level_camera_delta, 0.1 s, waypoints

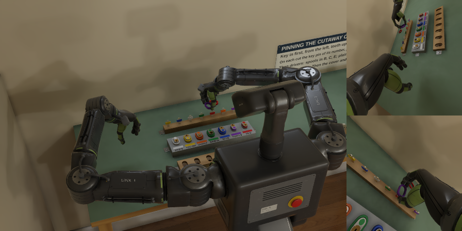R 111 1106 1448, 0 100 1, -45 -1 89, 35, tips 14 22 124, 24 72 125, 6 72 125, -10 42 56, -22 42 51. L -204 1045 1187, 0 100 -1, -61 -1 -79, 50, tips 15 -15 125, 24 -79 125, 6 -80 126, -10 -40 66, -21 -39 59. Base. Camera 1998, -2 63 78, 100 4 0

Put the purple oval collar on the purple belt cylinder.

R590490410499518500485t502512498i499493499m500494498r500502499l501499501 L500500500500500500499t500499500i500500500r500500499l500500500 B500500500
